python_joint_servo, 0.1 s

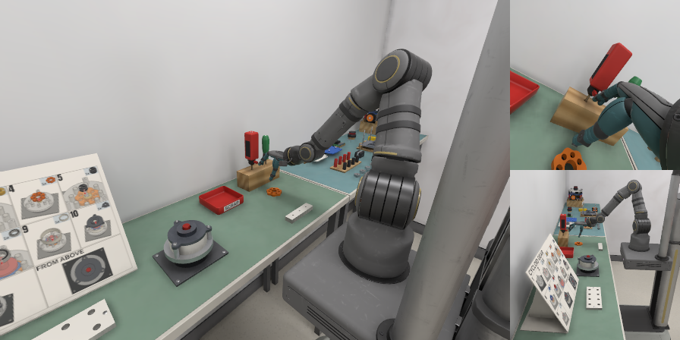R joints -104 -25 -127 131 -31 -26 15, 515 -114 93, 47 16 -87, 88 -22 43, 70, tips 13 -3 105, 17 79 107, 4 80 105. Torso joints 482. Base. Camera -71 489 453, 67 -63 -39, -68 -73 -1
arm.servo_j([-1.812, -0.433, -2.216, 2.278, -0.541, -0.448, 0.254])
arm.gripper.move(0.070)
arm.move_thumb(0.013, -0.003, 0.105)
arm.move_index(0.017, 0.079, 0.107)
arm.move_middle(0.004, 0.080, 0.105)
torso.move(0.482)
base.move(0.000, 0.000, 0.000)

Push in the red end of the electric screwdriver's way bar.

arm.servo_j([-1.858, -0.457, -2.238, 2.238, -0.506, -0.427, 0.223])
arm.gripper.move(0.060)
arm.move_thumb(0.013, 0.009, 0.106)
arm.move_middle(0.004, 0.076, 0.105)
